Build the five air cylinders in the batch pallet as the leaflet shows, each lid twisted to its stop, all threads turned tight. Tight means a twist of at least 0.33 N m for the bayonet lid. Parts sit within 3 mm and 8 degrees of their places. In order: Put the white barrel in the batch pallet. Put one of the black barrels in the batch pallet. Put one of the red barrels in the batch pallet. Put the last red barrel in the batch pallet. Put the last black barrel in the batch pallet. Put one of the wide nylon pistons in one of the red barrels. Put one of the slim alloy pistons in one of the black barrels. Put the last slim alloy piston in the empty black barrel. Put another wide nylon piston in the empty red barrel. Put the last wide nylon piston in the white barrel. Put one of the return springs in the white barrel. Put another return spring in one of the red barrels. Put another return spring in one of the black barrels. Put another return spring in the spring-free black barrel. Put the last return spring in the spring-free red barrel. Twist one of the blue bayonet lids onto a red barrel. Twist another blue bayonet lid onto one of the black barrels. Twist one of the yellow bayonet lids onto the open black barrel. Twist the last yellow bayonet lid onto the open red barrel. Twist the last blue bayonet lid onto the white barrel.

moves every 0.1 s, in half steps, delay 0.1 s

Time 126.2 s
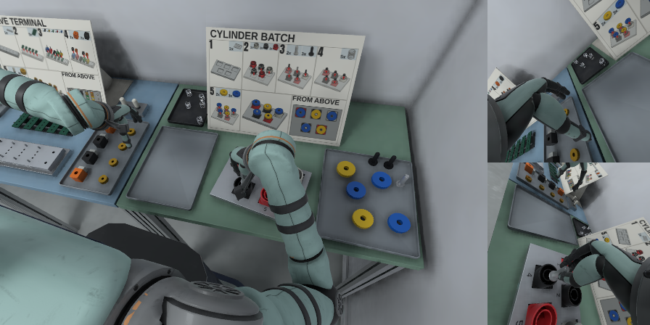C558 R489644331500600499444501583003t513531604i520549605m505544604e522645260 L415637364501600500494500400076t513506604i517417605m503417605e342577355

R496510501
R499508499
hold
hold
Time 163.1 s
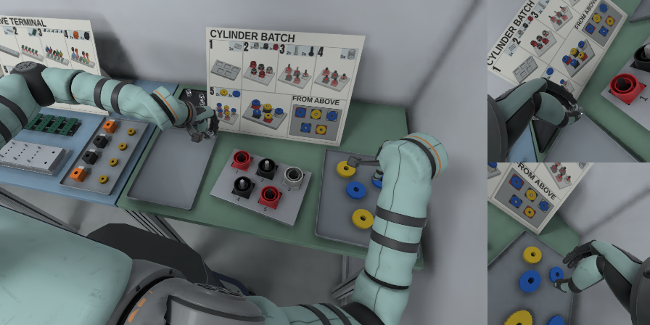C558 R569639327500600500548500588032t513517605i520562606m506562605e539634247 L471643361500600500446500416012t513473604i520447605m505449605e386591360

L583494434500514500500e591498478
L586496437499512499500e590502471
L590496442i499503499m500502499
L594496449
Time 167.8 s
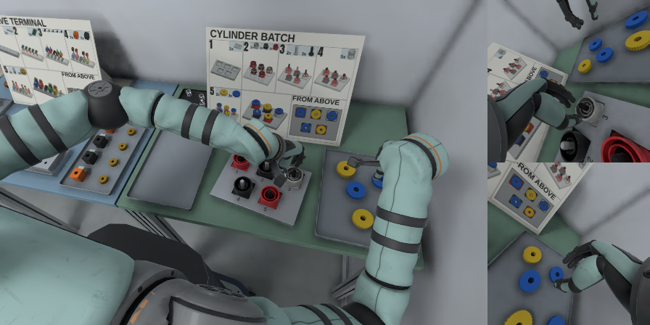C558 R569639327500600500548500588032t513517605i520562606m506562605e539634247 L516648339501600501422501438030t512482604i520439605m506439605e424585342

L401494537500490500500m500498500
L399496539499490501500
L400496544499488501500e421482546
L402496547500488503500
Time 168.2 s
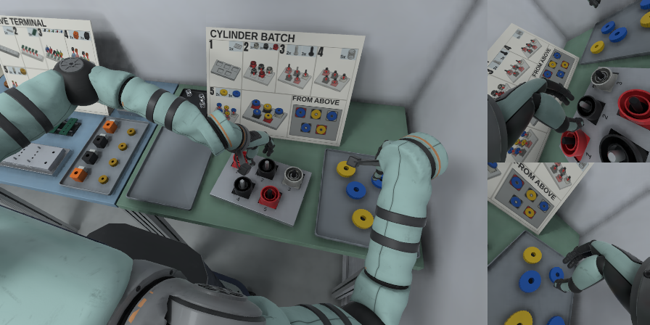C558 R569639327500600500548500588032t513517605i520562606m506562605e539634247 L498648346501600500426501433037t512485604i520436605m506436605e411583352

L404498548500488503500
L406498551499488501500
L409498557499486501500
L411498563500486503500
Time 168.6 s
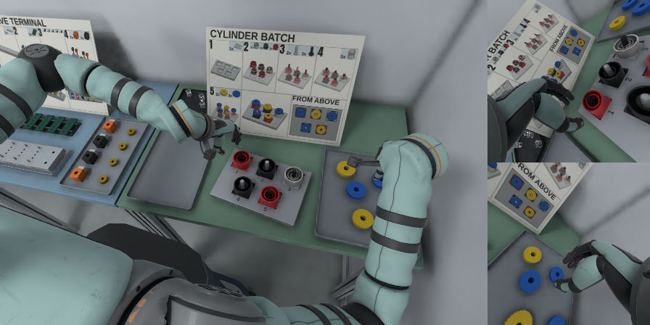C558 R569639327500600500548500588032t513517605i520562606m506562605e539634247 L477647357501600500432501427037t512485604i520436605m506436605e392580360

L414498566500488503500e423486510
L419498569500488500500e425486505
L426500574500488500500
L433500581499490501500
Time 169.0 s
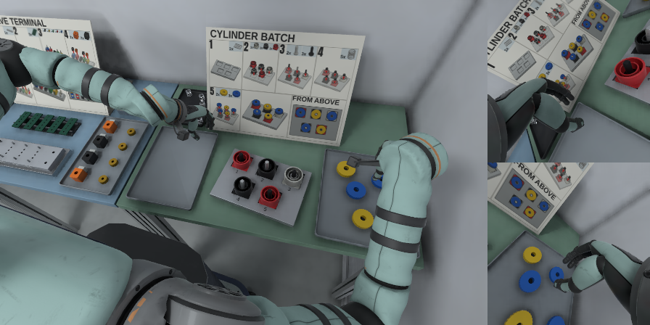C558 R569639327500600500548500588032t513517605i520562606m506562605e539634247 L457648374501600500441501420037t512485604i520436605m506436605e370578362

L442500589500492500500
L452500593501494501500
L465502596
L479504599
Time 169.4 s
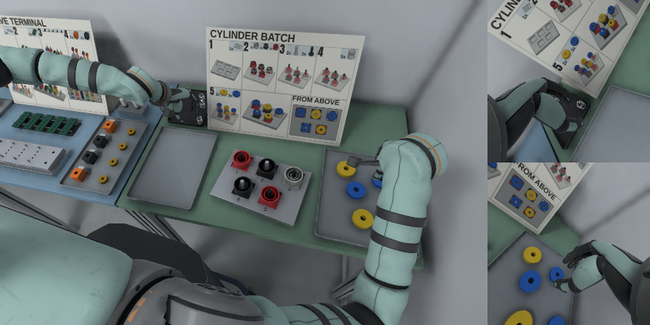C558 R569639327500600500548500588032t513517605i520562606m506562605e539634247 L446648391500600500445500417037t512485604i520436605m506436605e364577362

L498506600e535512504
L514508597e556520503
L526510584e571530501
L530512567
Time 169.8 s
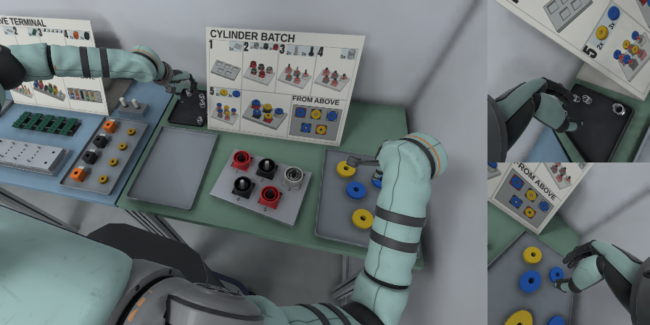C558 R569639327500600500548500588032t513517605i520562606m506562605e539634247 L445651416500600499445499417037t512485604i520436605m506436605e374582362

L526514544
L517518522
L509516508
L503514500501500499500
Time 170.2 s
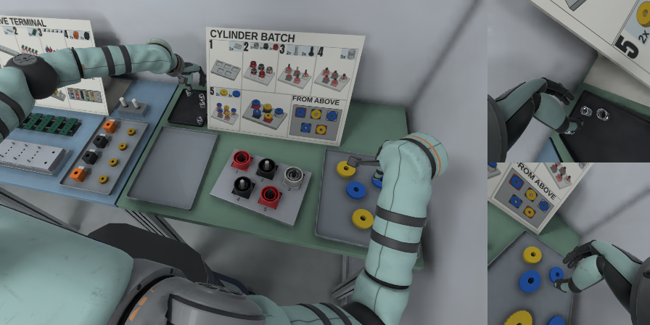C558 R569639327500600500548500588032t513517605i520562606m506562605e539634247 L450654425500600499445499416037t512485604i520436605m506436605e382587361

hold
L499500496
L499498496
hold
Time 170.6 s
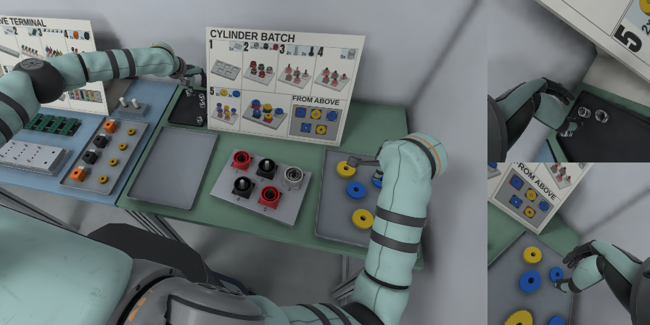C558 R569639327500600500548500588032t513517605i520562606m506562605e539634247 L451656425500600500445500416037t512485604i520436605m506436605e384589361

hold
L499506496t500494500i500506500m500506500
L500516494t500489500i500511500m500512500
L499520496t500489500i500512500m500512500
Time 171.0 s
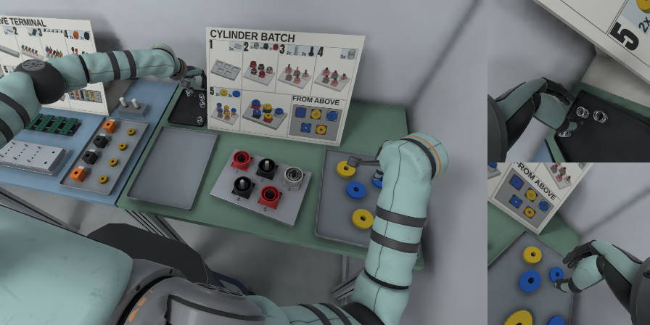C558 R569639327500600500548500588032t513517605i520562606m506562605e539634247 L451658425500600500445500416031t512483604i520439605m506439606e384589361

L497520497t500498500i500501500m500501499
L497514497t501495499i499502499m500502499
L499508496t500498500i500502500m500502500
Li500504500
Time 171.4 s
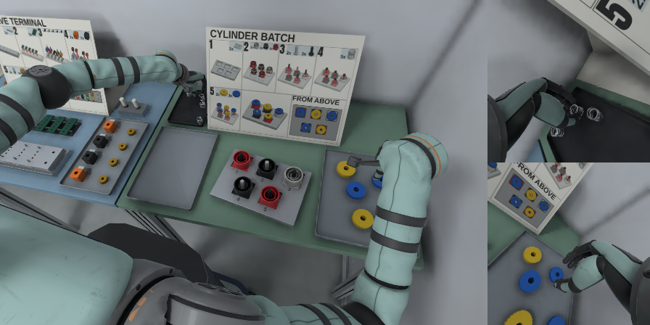C558 R569639327500600500548500588032t513517605i520562606m506562605e539634247 L451663425500600500445500417015t513474604i520446605m506447605e386593360

Lt500502500i500499500m500499500
Lt500498499i500500499m500500499
Lt500497499i500501499m500501499
Lt500495499i500503499m500503499
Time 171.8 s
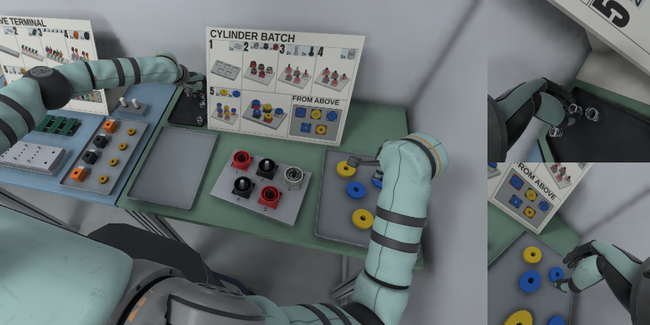C558 R569639327500600500548500588032t513517605i520562606m506562605e539634247 L451663425500600500445500416015t513474604i520447605m506447605e386593360

hold
L496492498
L491474492
L487452482
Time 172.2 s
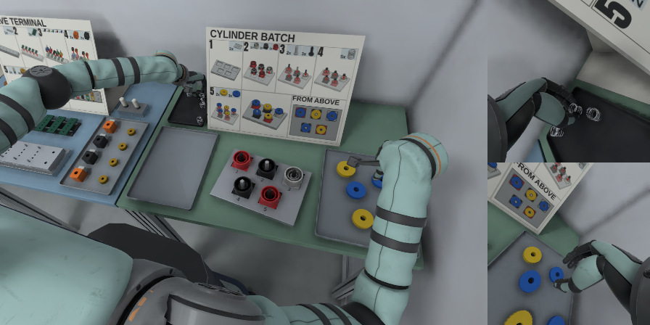C558 R569639327500600500548500588032t513517605i520562606m506562605e539634247 L451660425500600500445500416013t513473604i520448605m506448604e384591360

L474440459t501497500
L466438434e424434508
L470450415
L482464401
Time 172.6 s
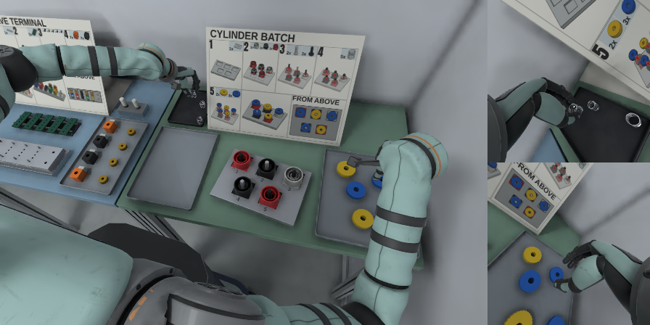C558 R569639327500600500548500588032t513517605i520562606m506562605e539634247 L445649412501600501445501416013t513473604i520448605m506449604e369578362

L496474396497498500500
L512480396
L524484398t500496499
L534488400499500501500e531486502
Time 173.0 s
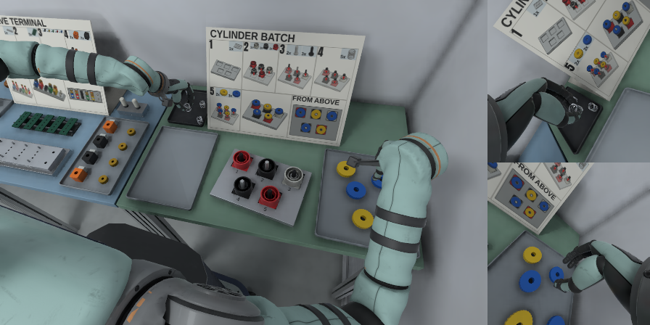C558 R569639327500600500548500588032t513517605i520562606m506562605e539634247 L448644390501600501446501416013t513473604i520448605m506449604e365574362

L544490402
L550492405
L555494408
L558496411499498501500
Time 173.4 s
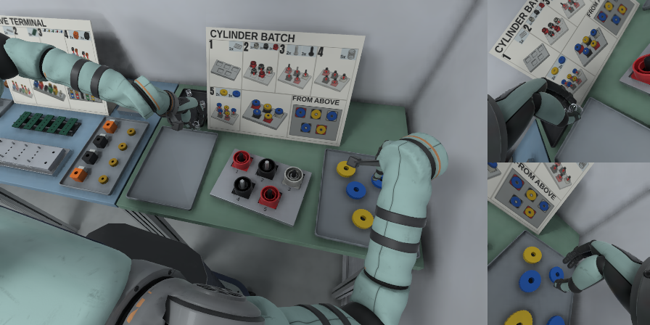C558 R569639327500600500548500588032t513517605i520562606m506562605e539634247 L459643369501600501446501416013t513473604i520448605m506449604e377573362

L560496414
L564496419
L567496422499500499500e591498478
L568496423
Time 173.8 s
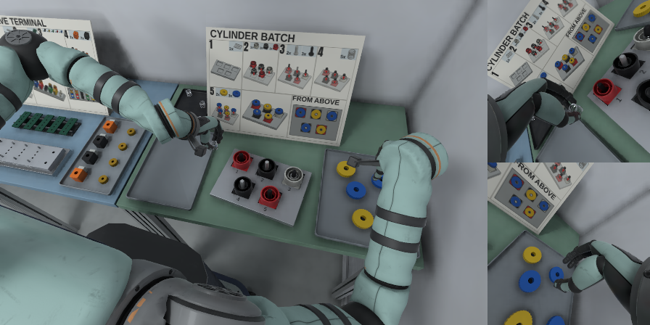C558 R569639327500600500548500588032t513517605i520562606m506562605e539634247 L474643351500600500447500415013t513473604i520448605m506449604e396573359

L570498425
L572498428
L574498429501498499500
L573498432
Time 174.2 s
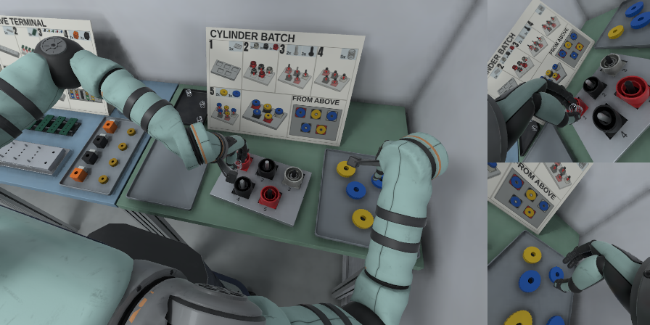C558 R569639327500600500548500588032t513517605i520562606m506562605e539634247 L488643337500600500447500415013t513473604i520448605m506449604e411574352

L566500442
L557502452
L542502466
L527502479
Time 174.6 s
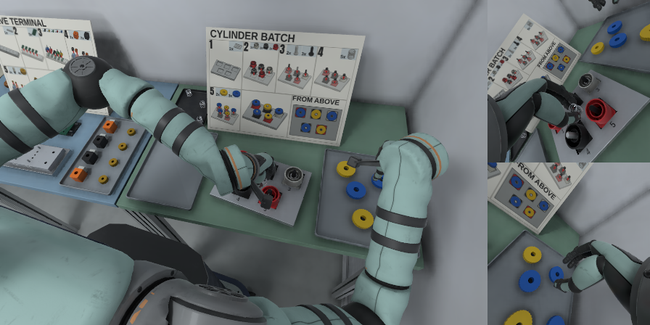C558 R569639327500600500548500588032t513517605i520562606m506562605e539634247 L503644325500600500448500415013t513473604i520448605m506449604e427576341

L510508491
L500510497
L497506500
hold
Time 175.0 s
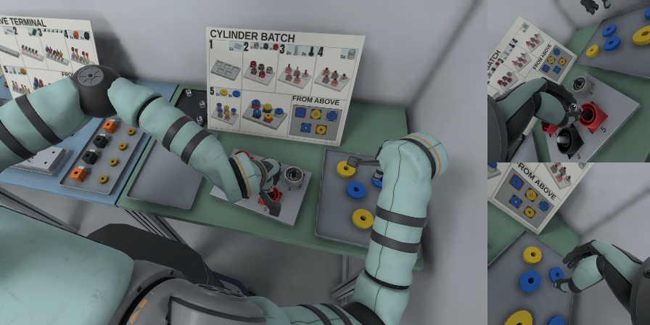C558 R569639327500600500548500588032t513517605i520562606m506562605e539634247 L506646323500600500448500415013t513473604i520448605m506449604e430579337

hold
hold
L497500497
L497506497
L497514497
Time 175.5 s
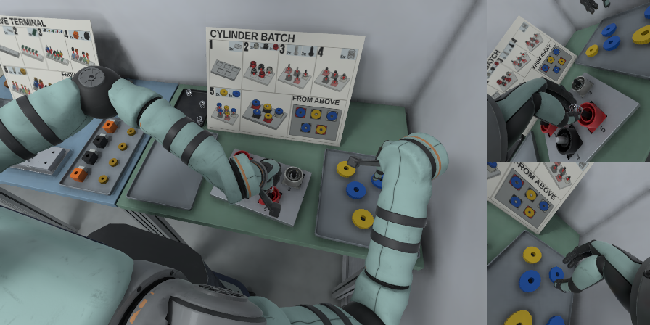C558 R569639327500600500548500588032t513517605i520562606m506562605e539634247 L506647323500600500448501415013t513473604i520448605m506449604e430579337

L497520500
L497524500
L497526500e497530497
L499520499e497534497
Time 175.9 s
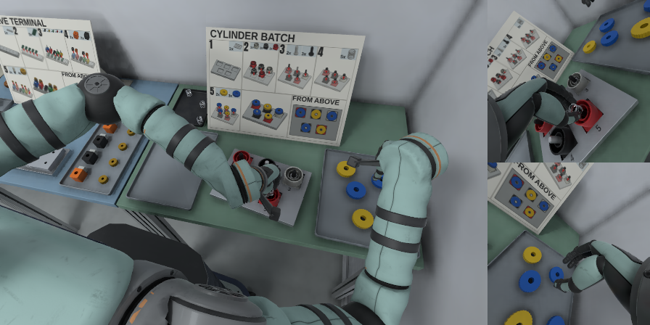C558 R569639327500600500548500588032t513517605i520562606m506562605e539634247 L506653323500600500448500415013t513473604i520448605m506449604e431582337

L497512497e496528498
L496504498
hold
Lt501495498i499502500m500501500
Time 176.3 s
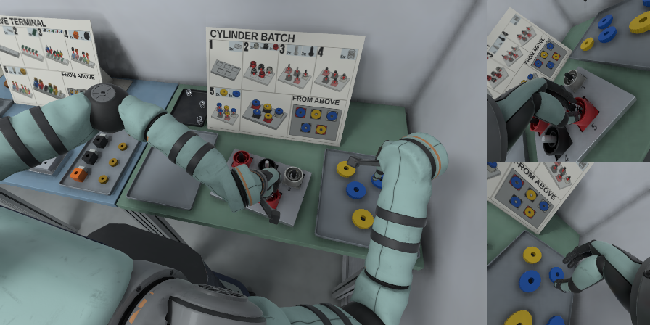C558 R569639327500600500548500588032t513517605i520562606m506562605e539634247 L506655323500600500448500415013t513473604i520448605m506449604e430588336

hold
Lt500497499
L497498500t500499500i500501499m500501499
Lt500501501i500500499m500500499
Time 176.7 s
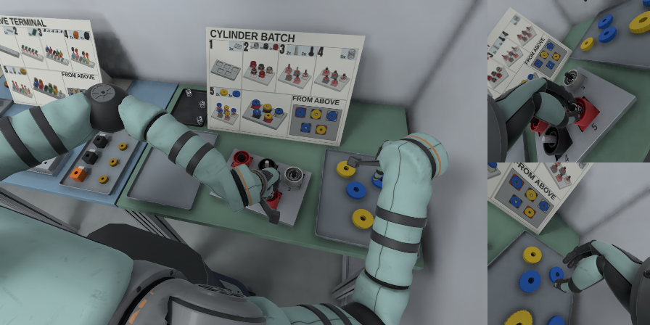C558 R569639327500600500548500588032t513517605i520562606m506562605e539634247 L506655323500600500448501415013t513473604i520447605m506448605e430588336

Lt500502501i500499500m500499500
L499492499t500502500i500498500m500498500
L499474499t500503500i500497500m500497500
L494460500t500506500i500494500m500493500
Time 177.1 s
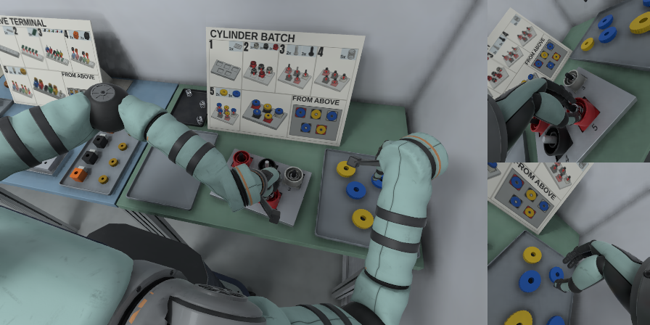C558 R569639327500600500548500588032t513517605i520562606m506562605e539634247 L506653323501600500448501415017t513476604i520445605m506446604e430587337

L481464506t500509500i500491501m500490501
L465476518t500508500
L443486538
L423492552m500498500
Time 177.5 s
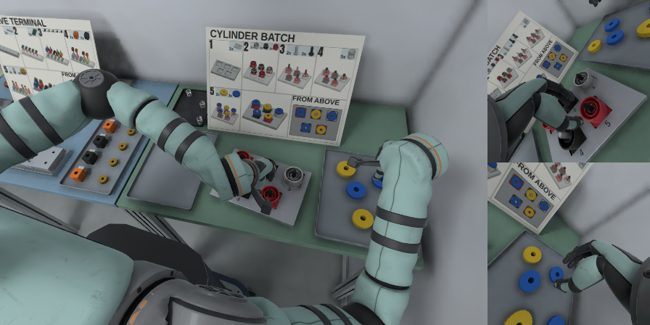C558 R569639327500600500548500588032t513517605i520562606m506562605e539634247 L500648326501600501448501415034t513484605i520437606m506437605e426583341

L416494559
L416496562
L417496566
L419496569
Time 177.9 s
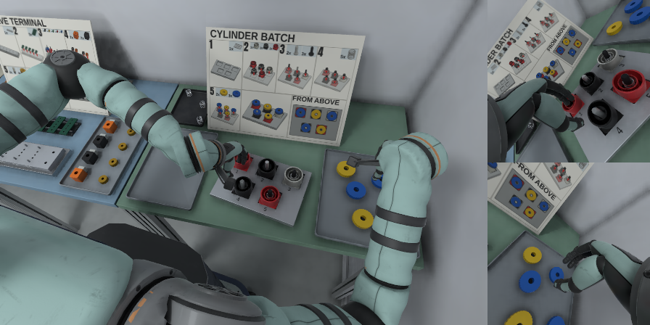C558 R569639327500600500548500588032t513517605i520562606m506562605e539634247 L483647340501600501448501415036t513485605i520436606m506436605e410581353

L421498570499498501500
L425498572499496501500
L428498575500494503500e420488518
L432496580e420488512
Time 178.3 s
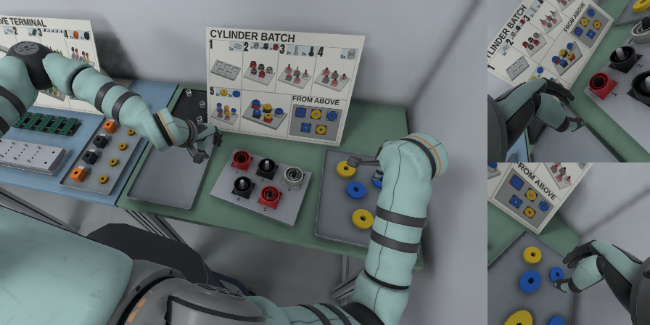C558 R569639327500600500548500588032t513517605i520562606m506562605e539634247 L466647356501600500449500414036t513485605i520436606m506436605e389580361

L436496581500496500500e423494507
L441498584500494500500e432494502
L448500589e443496499
L455500594500496500500e458500497
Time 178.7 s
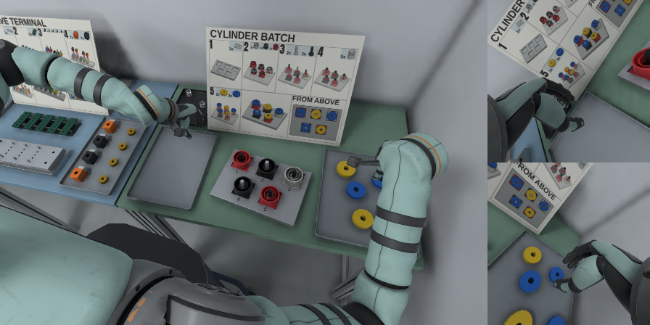C558 R569639327500600500548500588032t513517605i520562606m506562605e539634247 L451648377500600499452500412036t513485605i520436606m506436605e369577362

L465502596501494499500e475504498
L477502598
L493506600501496501500
L507508598
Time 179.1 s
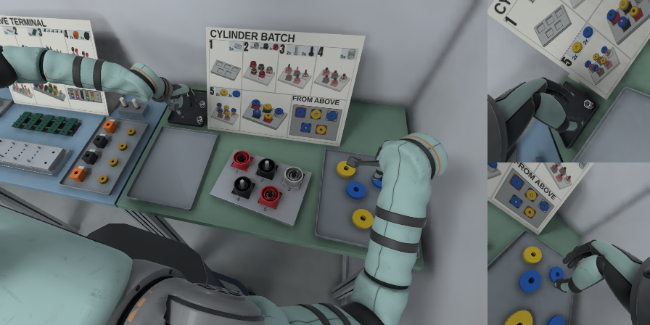C558 R569639327500600500548500588032t513517605i520562606m506562605e539634247 L446649400500600499455499411036t513485605i520436606m506436605e367579362

L519512582501496499500
L526516562
L525518540
L517518519
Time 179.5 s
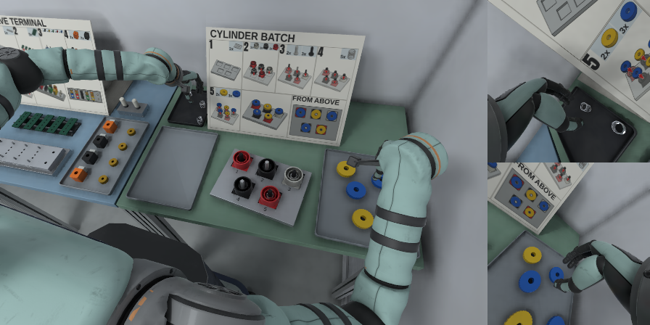C558 R569639327500600500548500588032t513517605i520562606m506562605e539634247 L451653415500600499457499410036t513485605i520436606m506436605e377584362

L510518505
L501514499
L499506499
hold
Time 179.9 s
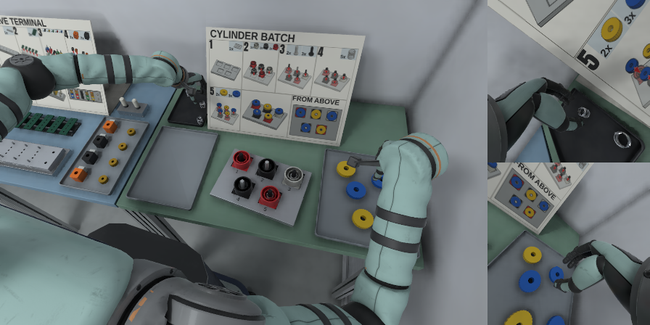C558 R569639327500600500548500588032t513517605i520562606m506562605e539634247 L452656416500600500457500410036t513485605i520436606m506436605e379587362

L499498496
hold
hold
hold
L499506499t500494500i500507500m500505500
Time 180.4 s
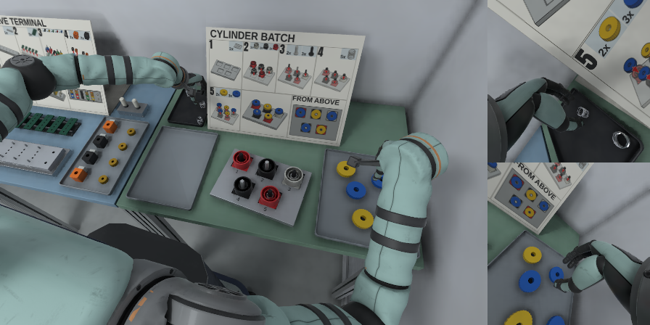C558 R569639327500600500548500588032t513517605i520562606m506562605e539634247 L452656416500600500457500410036t513485605i520436606m506436605e380587362

L499516499t500488500i500512500m500511500
L497520500i500509500m500512500
L497520500t500495499i500503499m500502499
L499514499t500500499i500503500m500501500
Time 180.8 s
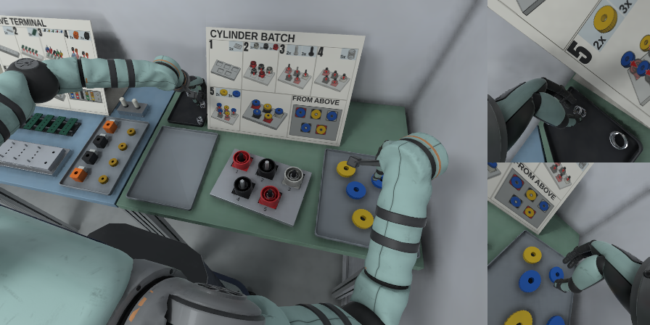C558 R569639327500600500548500588032t513517605i520562606m506562605e539634247 L452660416500600500457500410018t513476605i520446606m506445605e381589361

L497508497t500501500i500502500m500501500
Lt500496499i500504499m499504499
Lt500500501i500501500m500502500
Lt500501500i500501500
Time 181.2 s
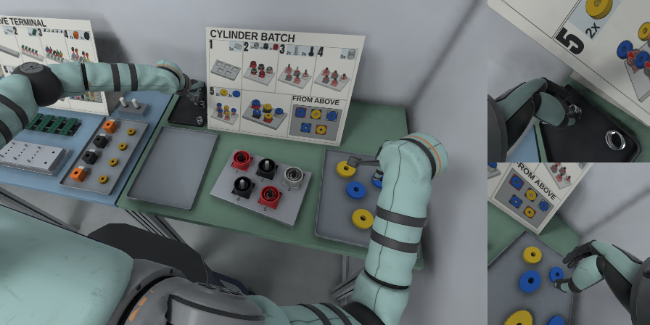C558 R569639327500600500548500588032t513517605i520562606m506562605e539634247 L453663416500600500457500410014t513474604i520449605m505447605e381591361

Lt500497499i500503499m500502499
Lm500502499
Lt501495499m500502499
L496494498
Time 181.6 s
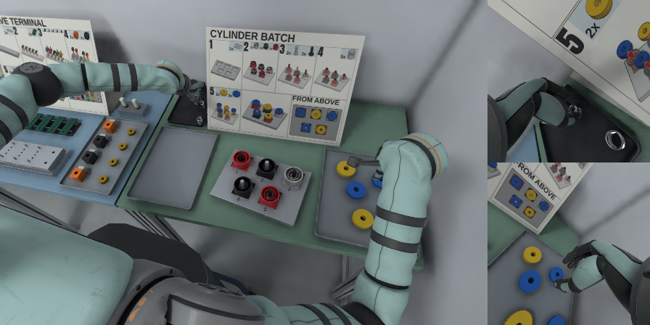C558 R569639327500600500548500588032t513517605i520562606m506562605e539634247 L452663416500600500457500410013t513474604i520450605m506448604e381591361

L493474493e494478502
L488452484t500496499i499502500
L478440460
L468438434
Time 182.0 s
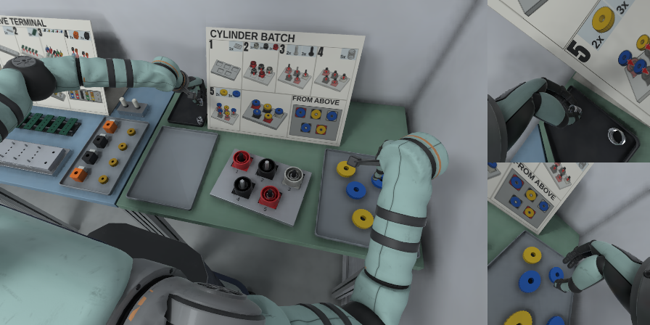C558 R569639327500600500548500588032t513517605i520562606m506562605e539634247 L451656413500600500457500410012t513474604i520450605m506448605e375584362

L474446416
L487460407
L507470403
L526478402e520478501
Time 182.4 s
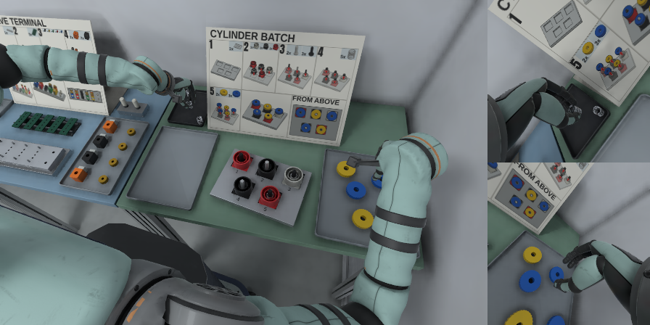C558 R568639327500600500548500588032t513517605i520562606m506562605e539634247 L447646395501600501457501410012t513474604i520450605m506448605e367577362

L542484406
L555490411
L563492417
L568492423
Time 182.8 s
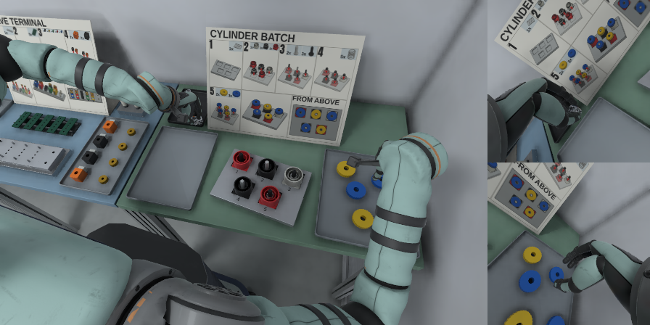C558 R569639327500600500548500588032t513517605i520562606m506562605e539634247 L458643375501600500457501410012t513474604i520450605m506448605e379574362

L575494428
L579496435e595500480
L583498440
L584496444
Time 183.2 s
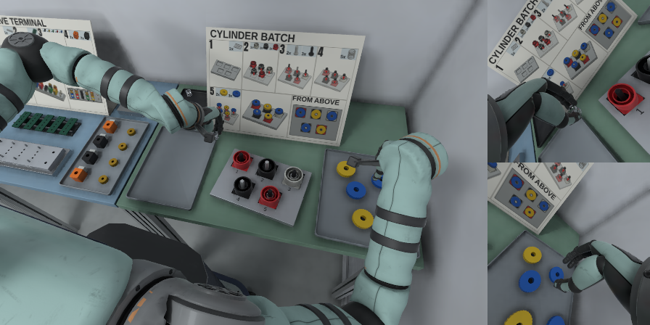C558 R569639327500600500548500588032t513517605i520562606m506562605e539634247 L473643362500600500457500410012t513474604i520450605m506448605e394574360

L585496448
L585500451
L576500459
L564500470
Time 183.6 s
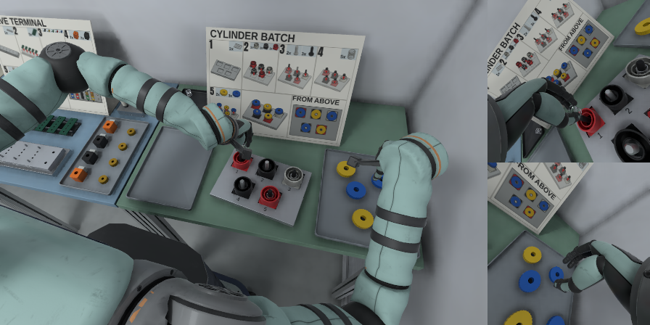C558 R569639327500600500548500588032t513517605i520562606m506562605e539634247 L495643349499600500457499410012t513474604i520450605m506448605e418578348

L547502480
L529504488
L513508494
L501510499
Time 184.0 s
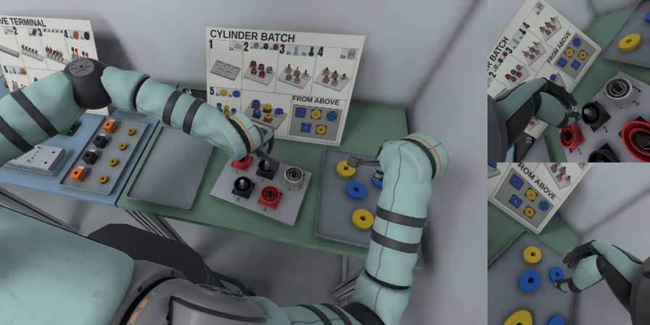C558 R569639327500600500548500588032t513517605i520562606m506562605e539634247 L505645345500600500457500410012t513474604i520450605m506448605e424581343

L497506500
hold
hold
hold
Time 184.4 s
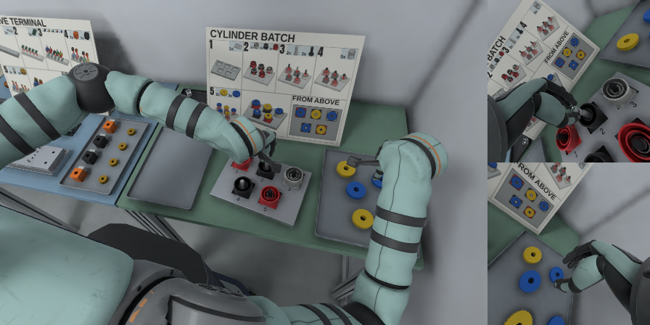C558 R569639327500600500548500588032t513517605i520562606m506562605e539634247 L505646345500600500457500410012t513474604i520450605m506448605e424581343

L501500499
L504506499
L501514499
L499522499
L499526499
